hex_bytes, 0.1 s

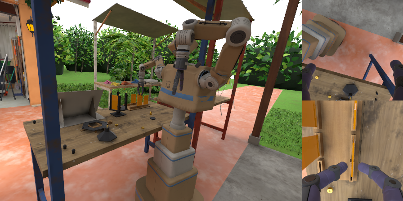R -97 339 1645, 0 100 0, 72 0 -69, 17, tips 0 -17 145, 0 17 146. L 140 105 687, 0 100 0, -40 0 -92, 126, tips 0 75 146, 0 -74 147. Base. Camera 515, 2 24 97, 100 -9 0

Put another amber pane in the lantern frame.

802804880800800800DCC8008008008008008007FD7FB7FE800800800000800800800800800800800800800
